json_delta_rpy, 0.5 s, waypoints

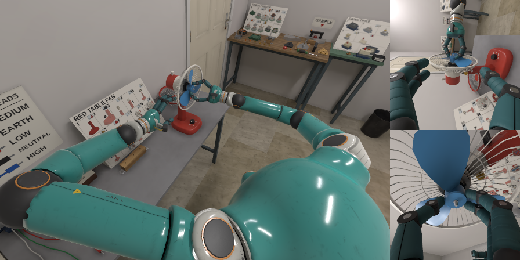R 701 -98 274, 74 66 8, -33 47 -82, 32, tips 0 -25 145, 12 25 146, -12 23 146. L 558 91 312, 42 -89 -18, -9 16 -98, 90, tips 0 54 146, 12 -53 147, -12 -53 147. Base. Camera 3 309 796, 60 -36 -71, -50 -87 2

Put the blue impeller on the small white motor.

{"right": {"position": {"x": 0.6, "y": -0.1, "z": 0.0}, "rotation": {"roll": -0.3, "pitch": 0.7, "yaw": 0.0}, "grip": 0.44, "thumb": {"thumb_x": 0.0, "thumb_y": -9.2, "thumb_z": 0.0}, "index": {"index_x": 0.0, "index_y": 13.3, "index_z": -0.1}, "middle": {"middle_x": 0.0, "middle_y": 15.2, "middle_z": 0.7}}, "left": {"position": {"x": 0.4, "y": 0.0, "z": -0.2}, "thumb": {"thumb_x": 0.0, "thumb_y": 0.2, "thumb_z": 0.0}, "middle": {"middle_x": 0.0, "middle_y": 0.4, "middle_z": 0.0}}, "base": {"forward": 0.3, "left": -0.2, "turn_left": 0.0}}
